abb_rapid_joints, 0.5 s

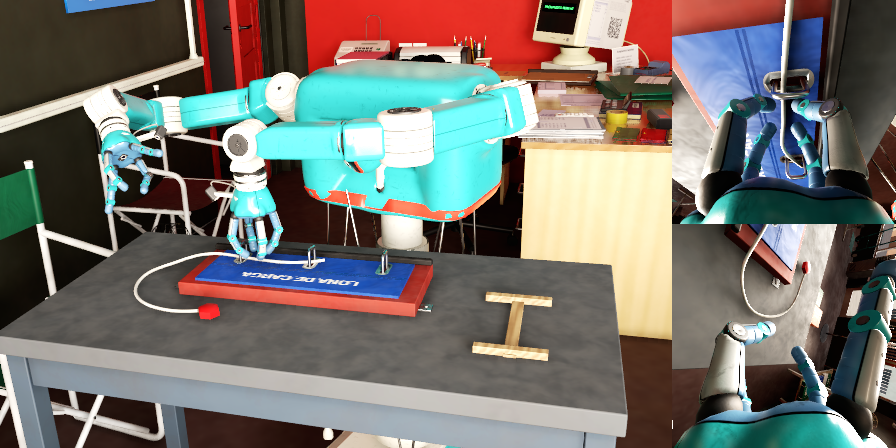R joints 39 75 -19 100 112 -66 23, 510 -319 160, 36 68 -64, 91 -12 39, 30, tips 0 -22 123, 95 0 110, 0 22 123, -91 0 113. L joints 96 12 -76 70 -88 88 -48, 453 -62 53, 0 0 -100, -56 -83 0, 29, tips 0 21 123, 21 0 123, 0 -22 123, -21 0 123. Torso joints 385. Base. Camera 1443 812 578, -77 -54 -34, -56 83 -4
T_ROB_R: MoveAbsJ [39.3,74.7,-18.6,99.8,111.9,-66.1,23.1], vmax, fine, tool0;
T_ROB_R: g_MoveTo 30.0;
T_ROB_R: Set_thumb [0.0,-21.8,123.3];
T_ROB_R: Set_index [95.2,0.0,109.5];
T_ROB_R: Set_middle [0.0,21.6,123.2];
T_ROB_R: Set_ring [-90.6,0.0,113.3];
T_ROB_L: MoveAbsJ [95.8,12.0,-75.7,70.1,-87.5,87.6,-47.6], vmax, fine, tool0;
T_ROB_L: g_MoveTo 29.0;
T_ROB_L: Set_thumb [0.0,20.6,123.0];
T_ROB_L: Set_index [21.2,0.0,123.1];
T_ROB_L: Set_middle [0.0,-21.8,122.9];
T_ROB_L: Set_ring [-21.1,0.0,123.1];
Set_torso [384.8];
Set_base [0.0,0.0,0.0];

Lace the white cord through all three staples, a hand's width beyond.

T_ROB_R: g_MoveTo 30.1;
T_ROB_R: Set_thumb [0.0,-21.9,123.3];
T_ROB_R: Set_index [96.9,0.0,107.9];
T_ROB_R: Set_middle [0.0,21.7,123.2];
T_ROB_R: Set_ring [-94.5,0.0,109.7];
T_ROB_L: MoveAbsJ [94.7,11.6,-76.5,69.8,-88.3,86.6,-48.6], vmax, fine, tool0;
T_ROB_L: g_MoveTo 0.7;
T_ROB_L: Set_thumb [0.0,6.0,118.0];
T_ROB_L: Set_index [1.6,0.0,115.0];
T_ROB_L: Set_middle [0.0,-2.4,114.9];
T_ROB_L: Set_ring [-2.0,0.0,115.0];
